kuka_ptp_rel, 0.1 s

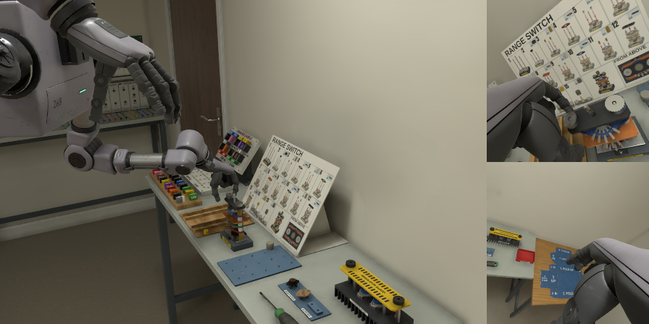R joints 33 99 135 -87 81 -135, 326 -310 599, 0 0 -100, 100 0 0, 96, tips 15 -12 123, 26 105 124, 5 106 125, -16 106 122, -40 102 103. L joints -22 15 114 -18 -69 58, 343 411 154, 2 2 -100, -69 -72 -3, 28, tips 15 -18 124, 23 -79 126, 5 -43 75, -11 -40 66, -27 -37 59. Torso joints 768. Base. Camera 550 -955 752, -10 94 -33, 100 9 -4

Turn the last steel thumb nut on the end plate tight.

R: PTP_REL {A1 0.02, A2 -0.05, A3 0.04, A4 -0.01, A5 0.05, A6 0.04}
L: PTP_REL {A1 0.23, A2 -0.48, A3 -0.06, A4 -0.31, A5 -0.09, A6 -0.32}
L: GRIP(12.3)
L: SET_index({index_x 0.0, index_y 1.1, index_z 0.0})
